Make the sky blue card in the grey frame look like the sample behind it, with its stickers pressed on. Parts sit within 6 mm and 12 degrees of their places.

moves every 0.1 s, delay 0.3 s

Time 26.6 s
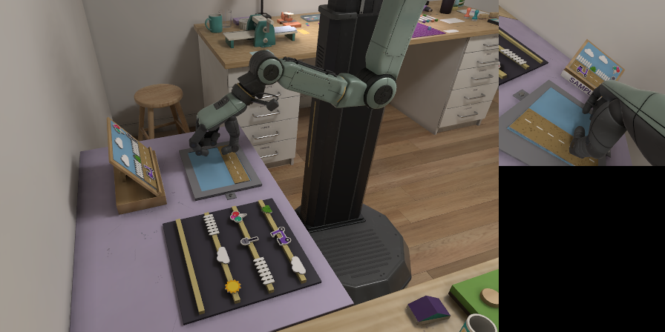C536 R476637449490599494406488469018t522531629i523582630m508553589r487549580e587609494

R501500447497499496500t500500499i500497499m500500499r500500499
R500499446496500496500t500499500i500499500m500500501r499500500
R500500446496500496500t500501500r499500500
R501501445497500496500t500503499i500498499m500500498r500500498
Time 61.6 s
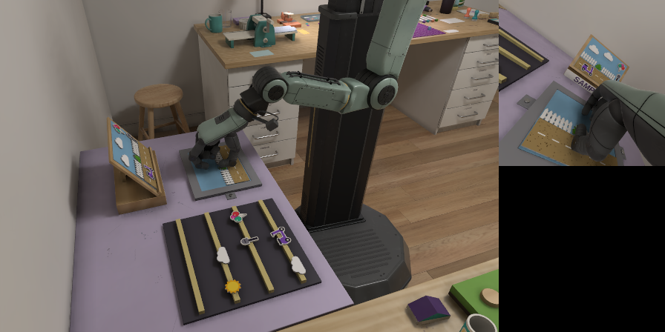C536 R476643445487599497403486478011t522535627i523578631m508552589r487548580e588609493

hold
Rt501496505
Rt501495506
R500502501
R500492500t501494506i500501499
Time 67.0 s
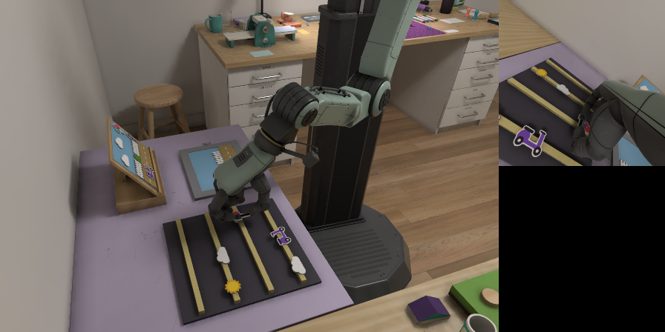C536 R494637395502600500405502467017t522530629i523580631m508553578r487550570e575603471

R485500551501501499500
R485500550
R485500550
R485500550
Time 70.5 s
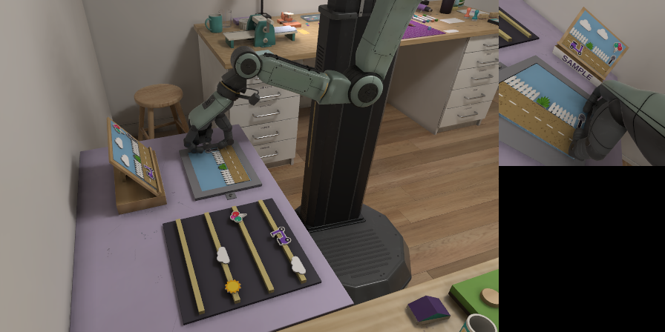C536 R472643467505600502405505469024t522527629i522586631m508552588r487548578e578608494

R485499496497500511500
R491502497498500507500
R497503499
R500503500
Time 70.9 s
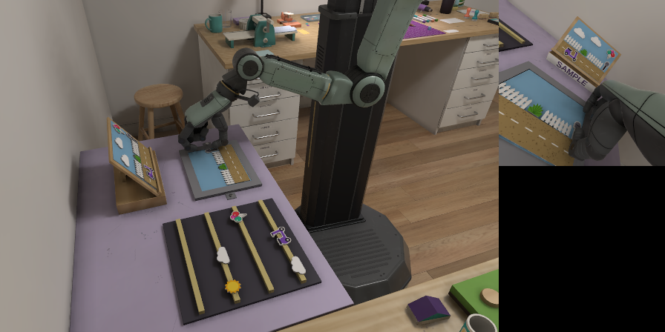C536 R467642465493600498405493470024t522527629i522586631m508552589r487548579e580608495

hold
R500501500
R500502500t500499500
hold
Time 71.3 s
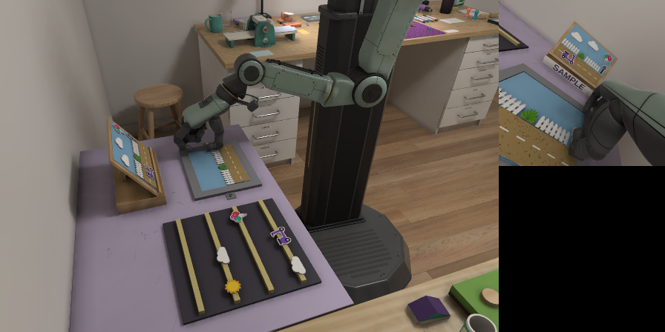C536 R464642464487599496406486470023t522527629i522586631m508552590r487548580e581608495

Rt500499500
R500503500t500499500
hold
R501504500
R500506500
R500509500
R500510500t500499502
R500504500
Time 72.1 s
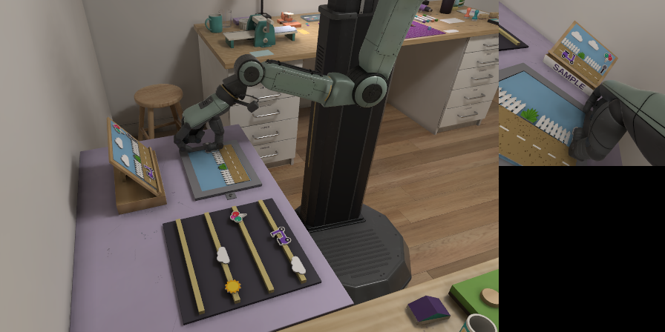C536 R464643464487599496406486470024t522527628i522586631m508552590r487548580e581608495

R500497500
R498496499t500498503
R498499499
Rt500500499
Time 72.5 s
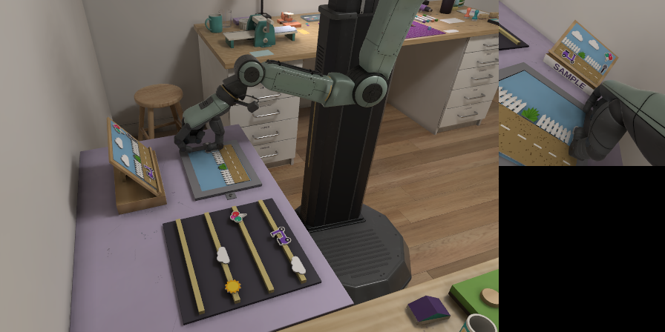C536 R464643464488599497405487470023t522528627i522586631m508552590r487548580e581608495

Rt500500499
R500501500
R499501500
R500501500
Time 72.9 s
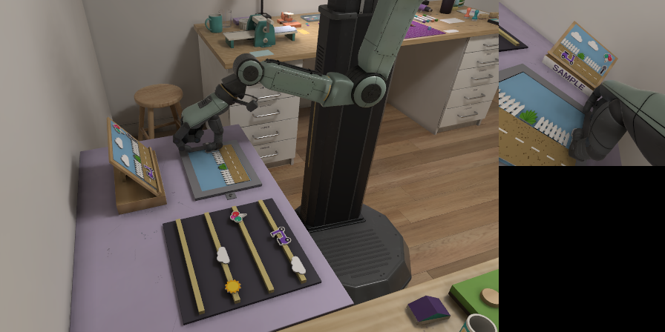C536 R464642464487599496405487470024t522526630i522586631m508552590r487548580e581608495

R500502500
Rt500501500
R500503500
R500504500
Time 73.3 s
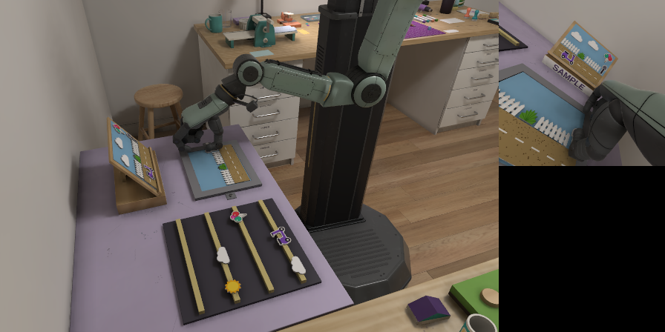C536 R464643464487599496406487470024t522526629i522586631m508552590r487548580e581608495

R500506500t500500501
R500509500
R500512500
hold
Rt501498503
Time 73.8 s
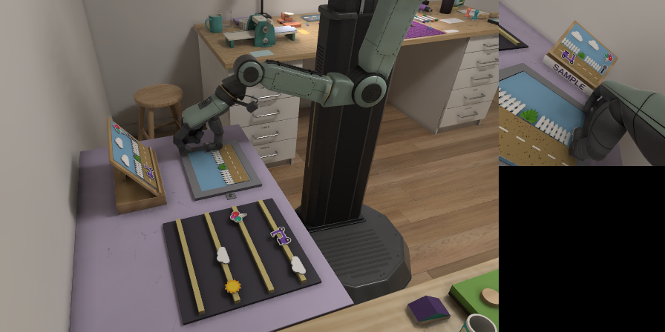C536 R464643464487599496406487470023t522527628i522586631m508552590r487548580e581608495

Rt501498504
R499511500t501497504
R499509500t501497505
R499500499t500497505
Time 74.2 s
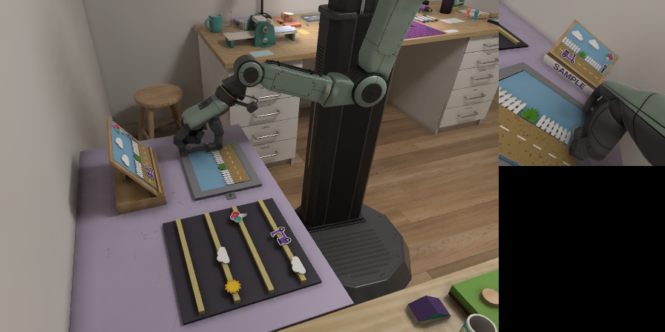C536 R464643464488599497405487470022t522528626i522586631m508552590r487548580e581608495

R500491498t500499503i500498500
R502486489t500503500i501495500
R505485478t500506498
R508489465500501499500i501495500
R509495455500501498500i500497500
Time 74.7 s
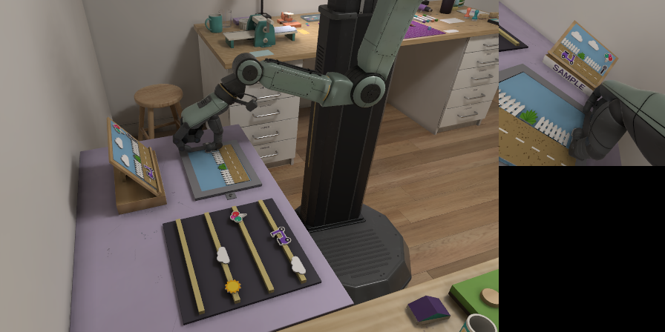C536 R464642464488599497405488470024t522526631i522586631m508552590r487548580e580608495

R509499451500501498500
R510500451500501498500t500501500
R511499451500501498500t500499499i500497499m500500499r500500499
R511499451500501498500t500499500i500499500m499500500r500500501
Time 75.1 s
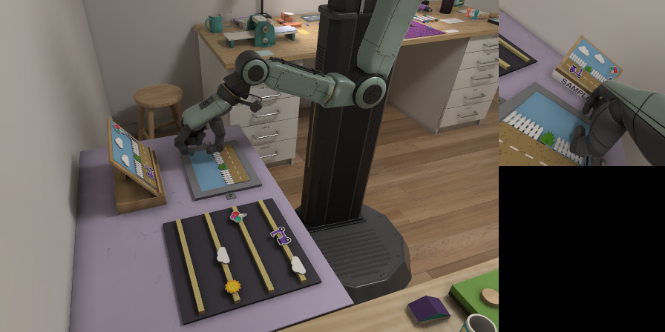C536 R467637450489599497405488471015t522532629i523580631m508552590r487548580e579608491

R510500451500501498500t500501500r500500501
R509500451500501498500i500501500
R510500451500501498500t500501500
R511500452500501498500r500500499
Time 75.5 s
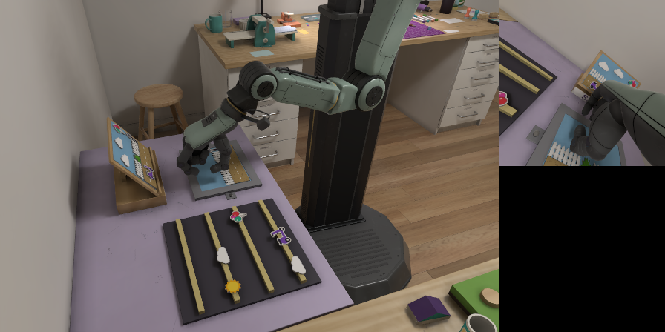C536 R472637428492600498404492473014t522532628i523578630m508552589r487548579e576606484

R511499451500501498500
R510499451500501498500
R510500451501500498500
R510500451500501498500
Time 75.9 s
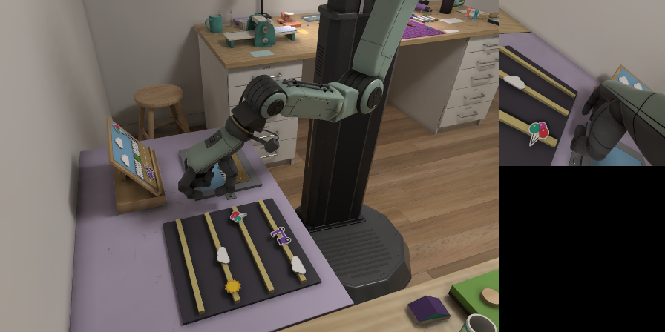C536 R477637407495600499403495475013t522533629i523579630m507552590r487548580e571603474

R510501452500501498500
R510503454500501498500
R508507465
R505510479499500499500
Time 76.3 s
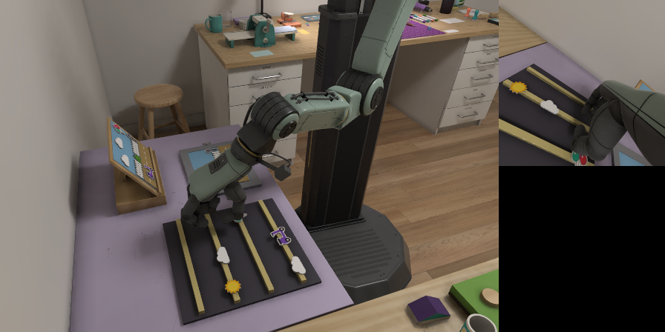C536 R482637385498600500403498476013t522533629i523579630m507552590r487548579e567597460

R502510491
R500507498
R500505501500500500500
hold
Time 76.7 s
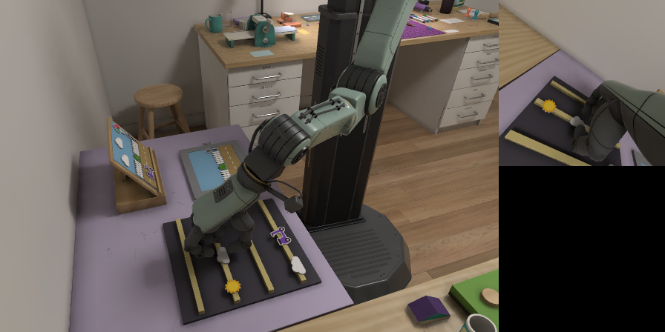C536 R486640370500600501403500477013t522533629i523579630m507552590r487548579e565590450

hold
hold
hold
R500499500t500502500i500499500
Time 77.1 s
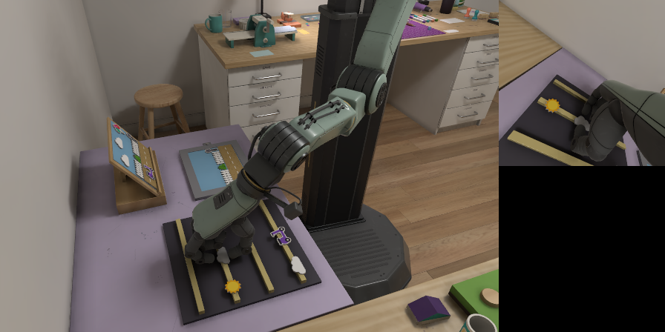C536 R486642369501600500403501477013t522533629i523579630m507552590r487548579e564590450

Rt500505500i500495500
hold
Ri500495500
Rt500498500i500498500
R500500500t500500499i500499499m501500499r500500499
Rt500502498i500497498m501500496r500500496
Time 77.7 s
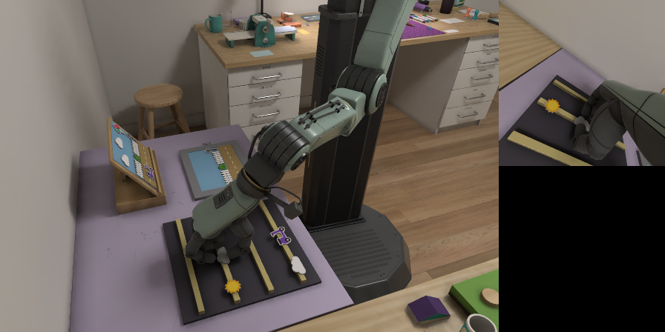C536 R486642369501600500403501477009t522536629i523577630m507552589r487548579e565590450

Ri501497499
Rt500503499m500500496r500500496
Ri500497500m500500496r500500497
Rt500503500i500497499m500500496r500500497
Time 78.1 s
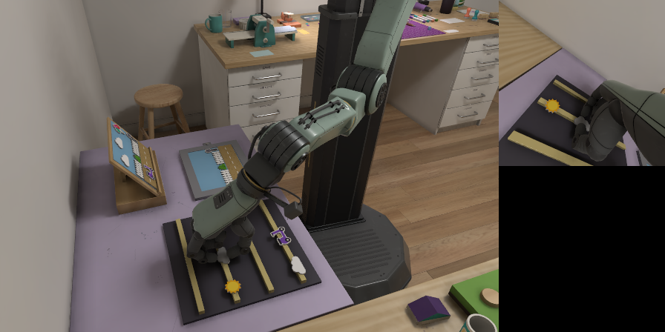C536 R486642369501600500403501477007t522537628i524573629m508552587r487548577e565590450

Rm500500496r500501497
Rt501504499i501496499m500500496r500501497
R500498500
R500495500m500501498r500501498
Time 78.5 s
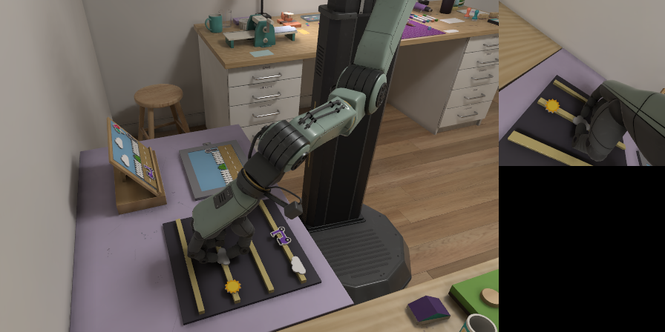C536 R486642369501600500403501477006t522537628i524572630m508552582r487548573e565590450

R500492500
R501490500
R501493500
R500498500
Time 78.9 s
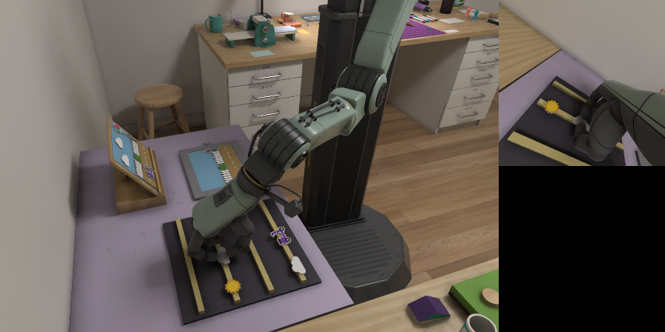C536 R486641369501600500403501477006t522537629i524572631m508553578r487550570e564590450

hold
hold
R498497512
R496495526
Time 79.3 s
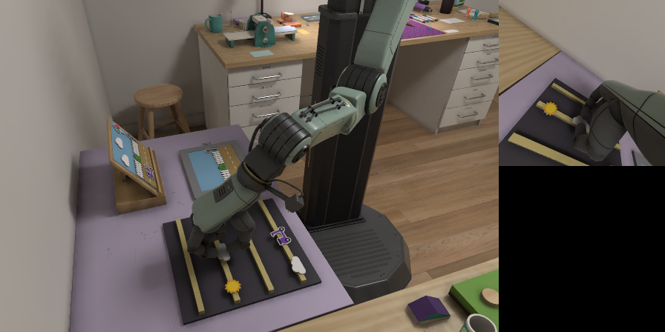C536 R486638369501600500403501477006t522537629i524572631m508553578r487550570e564590449

R495496538
R493498545
R492500549
R493500548
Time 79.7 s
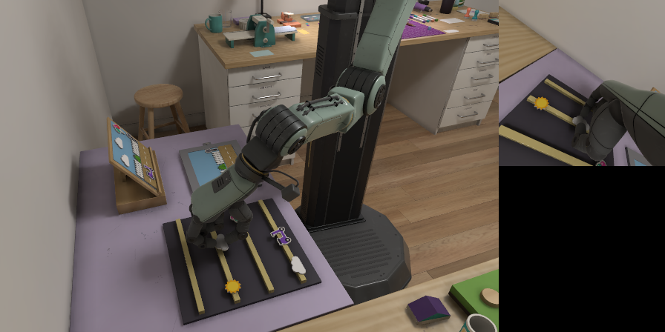C536 R485637376500600500403500477006t522537629i524572631m508553578r487550570e565592453

R493500548
R493500548501501500500
R493500548
R492501549
